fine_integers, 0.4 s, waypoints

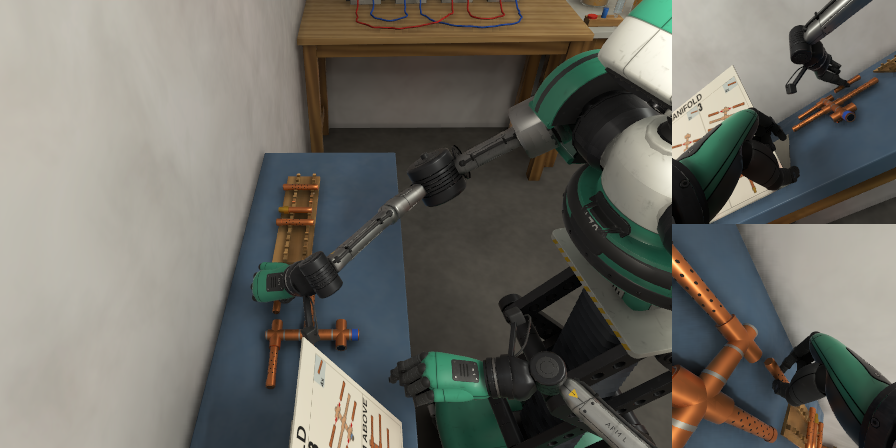R 628 -164 33, -8 -52 -85, 99 -16 0, 4, tips 16 33 124, 16 58 125, 6 45 63, -10 42 56, -22 41 51. L 414 94 75, 51 -21 -83, -83 15 -54, 29, tips 15 -16 124, 15 -76 126, 6 -44 74, -10 -40 66, -21 -39 60. Base. Camera 570 479 837, -8 -72 -69, -99 15 -3
62767,-16401,3292,20753,17588,-5855,397,1555,3262,12403,1581,5803,12522,622,4515,6286,-977,4216,5640,-2181,4119,5118,41372,9427,7530,-17334,21551,-7258,2858,1481,-1643,12443,1542,-7643,12568,633,-4357,7429,-991,-4041,6636,-2139,-3937,5979,0,0,0

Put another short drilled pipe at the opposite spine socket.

62639,-15717,2631,20745,17611,-5865,0,1724,4631,11912,1789,4512,12064,614,4458,6302,-989,4195,5619,-2107,4028,5193,41400,9467,7568,-17332,21550,-7256,2848,1493,-1697,12441,1538,-7658,12569,626,-4280,7443,-1002,-3984,6606,-2070,-3940,5918,0,29,0
